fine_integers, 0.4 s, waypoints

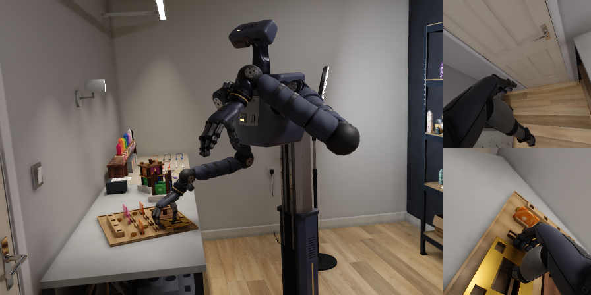R 370 -306 29, 5 -1 -100, 98 -18 5, 44, tips 15 17 124, 21 77 125, 4 76 125, -13 77 122, -28 79 109. L 457 320 435, 0 0 -100, -100 0 0, 96, tips 15 12 123, 21 -106 124, 4 -106 125, -13 -107 122, -28 -104 102. Base. Camera 1071 1307 625, -52 -84 -16, -84 54 -6
37048,-30592,2850,23832,19897,516,4383,1507,1739,12443,2084,7656,12548,359,7586,12490,-1263,7674,12156,-2761,7879,10945,45691,31981,43545,22225,-22189,-62,9600,1501,1199,12308,2112,-10566,12424,397,-10619,12530,-1256,-10690,12154,-2816,-10436,10223,0,0,0

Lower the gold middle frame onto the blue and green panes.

37065,-30563,2786,23833,19889,521,2366,1507,3139,12443,2084,6556,12548,359,6586,12489,-1263,8074,12156,-2761,8279,10945,45685,31954,43555,22225,-22190,-62,9600,1500,1197,12309,2112,-10565,12424,397,-10619,12530,-1257,-10691,12154,-2816,-10436,10223,0,-1,1
